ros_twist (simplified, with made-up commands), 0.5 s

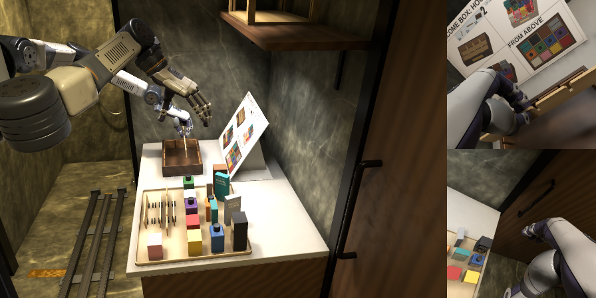R 587 91 447, 0 0 -100, 100 0 0, 96, tips 15 -12 123, 21 106 124, 4 106 125, -13 107 122, -28 104 102. L 474 637 139, 9 2 -100, -97 -23 -10, 0, tips 15 -39 124, 23 -55 126, 6 -55 125, -10 -41 60, -22 -40 54. Base. Camera 743 -685 772, -6 88 -47, 100 8 1

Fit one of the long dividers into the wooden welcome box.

right_twist: {linear: {x: 0.000, y: 0.000, z: 0.000}, angular: {x: 0.00, y: 0.00, z: 0.00}}
right_gripper: {position: 0.096}
right_thumb: {thumb_x: 0.000, thumb_y: 0.000, thumb_z: 0.000}
right_index: {index_x: 0.000, index_y: 0.000, index_z: 0.000}
right_middle: {middle_x: 0.000, middle_y: 0.000, middle_z: 0.000}
right_ring: {ring_x: 0.000, ring_y: 0.000, ring_z: 0.000}
right_little: {little_x: 0.000, little_y: 0.000, little_z: 0.000}
left_twist: {linear: {x: 0.004, y: 0.020, z: -0.047}, angular: {x: -0.01, y: 0.02, z: 0.00}}
left_gripper: {position: 0.000}
left_thumb: {thumb_x: 0.000, thumb_y: 0.000, thumb_z: 0.000}
left_index: {index_x: 0.000, index_y: 0.000, index_z: 0.000}
left_middle: {middle_x: 0.000, middle_y: 0.000, middle_z: 0.000}
left_ring: {ring_x: 0.000, ring_y: 0.000, ring_z: 0.000}
left_little: {little_x: 0.000, little_y: 0.000, little_z: 0.000}
cmd_vel: {linear: {x: 0.000, y: 0.000}, angular: {z: 0.000}}
